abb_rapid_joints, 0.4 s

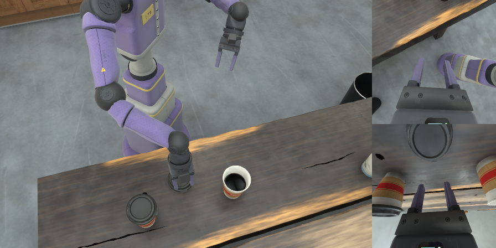R joints 46 49 -53 61 -130 65 -125, 416 -375 871, 21 -22 -95, 71 71 0, 40. L joints 36 35 -39 109 72 -76 146, 350 33 981, 11 -63 -77, -99 -17 1, 40. Torso joints 441. Camera 590 -650 1746, -27 45 -85, 87 49 -1
T_ROB_R: MoveAbsJ [46.0,49.5,-52.6,61.3,-130.0,64.7,-124.6], vmax, fine, tool0;
T_ROB_R: g_MoveTo 40.0;
T_ROB_L: MoveAbsJ [36.0,34.9,-38.9,108.6,71.8,-76.1,146.5], vmax, fine, tool0;
T_ROB_L: g_MoveTo 40.0;
Set_torso [440.7];

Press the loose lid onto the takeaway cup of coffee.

T_ROB_R: MoveAbsJ [49.1,53.1,-57.0,66.1,-127.2,65.3,-121.6], vmax, fine, tool0;
T_ROB_L: MoveAbsJ [36.3,34.0,-36.0,111.1,71.3,-79.5,148.2], vmax, fine, tool0;
Set_torso [395.7];
